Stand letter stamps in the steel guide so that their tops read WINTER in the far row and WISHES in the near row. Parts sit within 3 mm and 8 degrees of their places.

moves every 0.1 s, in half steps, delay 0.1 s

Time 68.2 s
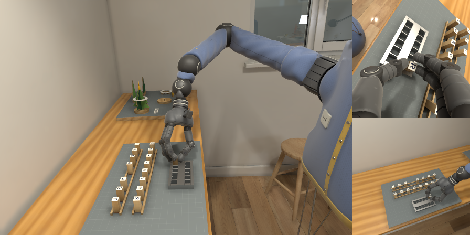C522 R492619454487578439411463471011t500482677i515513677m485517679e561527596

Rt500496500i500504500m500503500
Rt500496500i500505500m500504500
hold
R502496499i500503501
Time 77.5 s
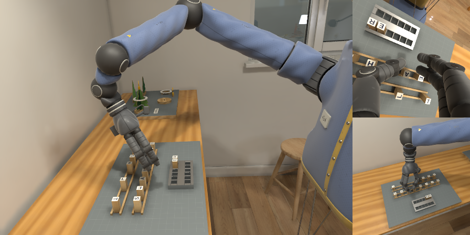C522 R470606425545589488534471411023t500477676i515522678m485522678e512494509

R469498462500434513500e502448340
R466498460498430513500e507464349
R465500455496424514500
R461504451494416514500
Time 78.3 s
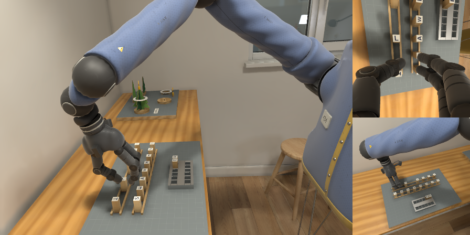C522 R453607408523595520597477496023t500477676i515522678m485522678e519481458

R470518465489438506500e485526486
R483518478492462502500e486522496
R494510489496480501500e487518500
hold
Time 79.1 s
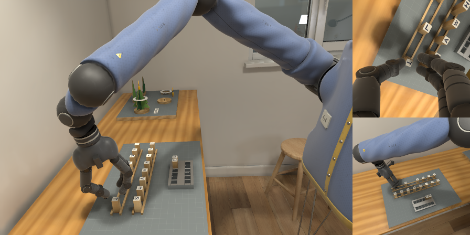C522 R447611401513597520591480537023t500477676i515522678m485522678e516486455

R499518498501502502500
R500526500
R500526500
R502520499t500501500i500499500m500499500
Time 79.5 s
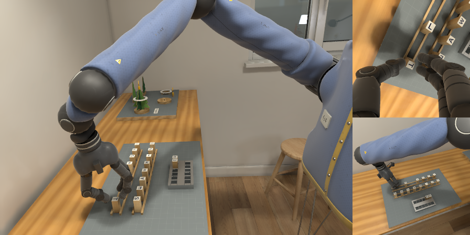C522 R447617401513597520591480537023t500477676i515522678m485522678e514489455

R503514497t500503499i500497499m500497499
R503508497t500501500i500499500m500499500
R502502499t500503499i500497499m500497499
Rt500499500i500501500m500500501
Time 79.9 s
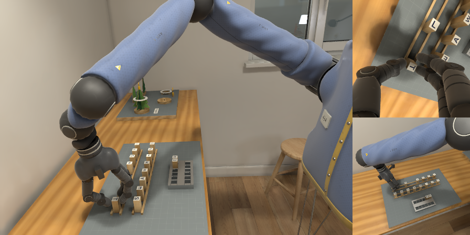C522 R447619401513597520591481537019t500479676i515520678m485520678e513491455

Rt500502500i500498500m500498500
Rt500503501i500496501m500496501
Rt500503501m500495500
Rt500504501i500495500m500495500
Rt500501499i500499499m500498499
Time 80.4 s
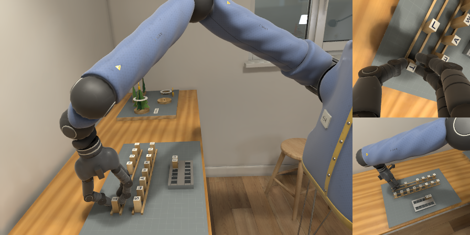C522 R447619401512597520591481537013t500481677i515517678m485517679e513491456

Rt500503499i500498499m500497499
Rm500497498
Rt500504499i500498500m500496499
hold
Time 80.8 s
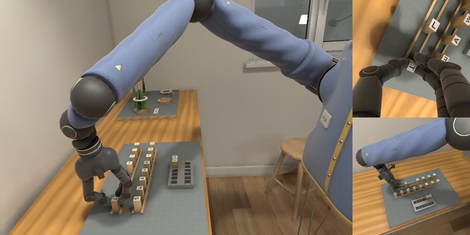C522 R447619401512597520591481537011t500482677i515514677m485516678e513491456

hold
Rm500495499
R501496497
R501480497
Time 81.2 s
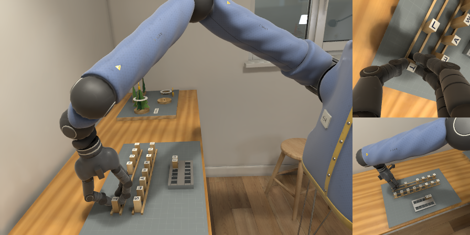C522 R447619401513597520591481537010t500483676i515513678m485517679e513491455

R504460501502504499500
R517446514502528499500
R532446528500558500500
R541458542498578501500
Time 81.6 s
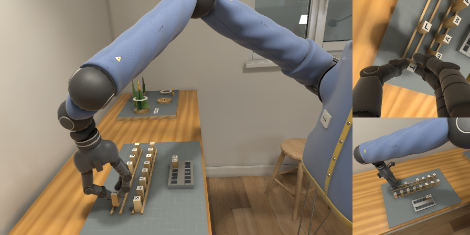C522 R449611403515597519595481523010t500482676i515513677m485516679e514487462

R546474546500588500500
R548484546499590498500e482528629
R547490542499586498500e488534634
R546492540499584498500e492540635
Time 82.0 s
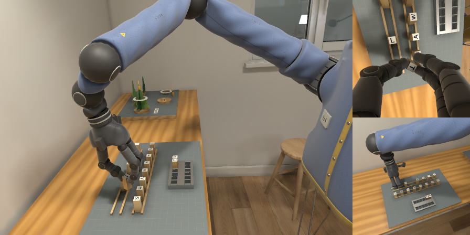C522 R459605412522597506590482461010t500482676i515513677m485516679e511491492

R546496538499582498500
R545496536499582498500
R545498536499582498500
R544498534497580499500e520548622
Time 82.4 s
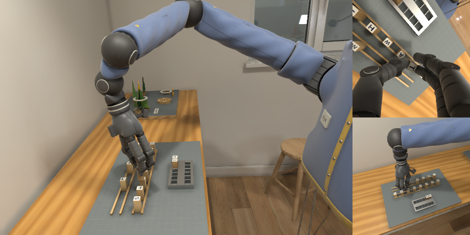C522 R468605420521597491551482416010t500482676i515513677m485516679e512501521

R544498534497580499500
R544498532497580499500
R542500533499582498500
R542502533499584498500e534538586
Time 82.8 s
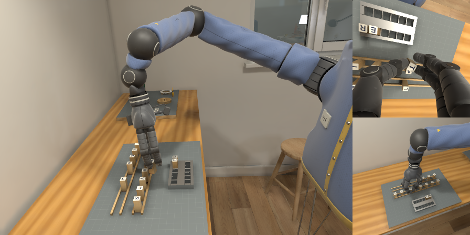C522 R477605428512597480493480402010t500482676i515513677m485516679e518510544

R544504532500584500500e536532579
R543504530498584501500e534528569
R541510531497582499500e533520557
R539516532499582498500
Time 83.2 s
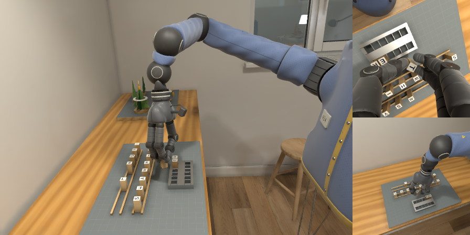C522 R485606435497597476436479426010t500482676i515513677m485516679e525515559

R534522527499572498500
R524526517499548498500
R513524508500524500500
R504516501502510499500
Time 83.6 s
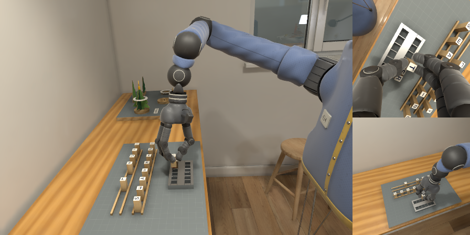C522 R491611441487597479410480461010t500482677i515513677m485516679e527519563

R503506497
R501500497
hold
hold
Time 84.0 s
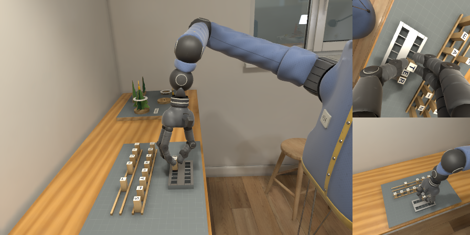C522 R491613441487597480409480463010t500482676i515513677m485516679e527519562

hold
R502500499499496503500
R501504504498492501500
R501508504
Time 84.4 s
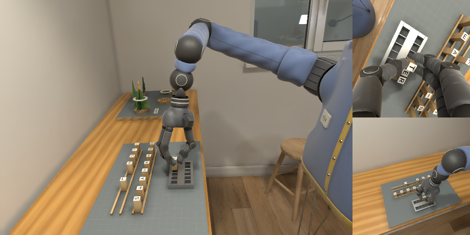C522 R491614442487597479410480460010t500482676i515513677m485516679e527520564

R500510500500498500500
R501512497e501506504
R501514497
R501512497
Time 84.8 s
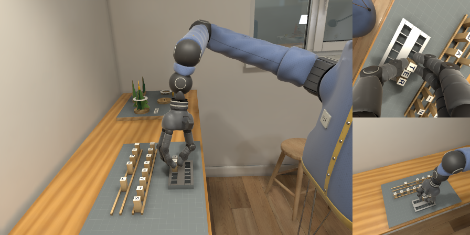C522 R491617442488597478411480460010t500482677i515513677m485516679e527521564

R501508497
hold
hold
hold
R502500499t500501500m500497499
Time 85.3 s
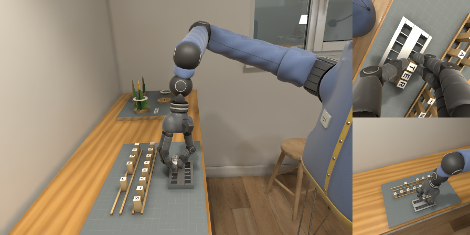C522 R491619442488597478411480460010t500482676i515513677m485516679e526522564

Rt500501500m500499500
R501500497t500498500i500502500m500502500
Rt500497500i500503500m500503500
Rt500496500i500505500m500504500
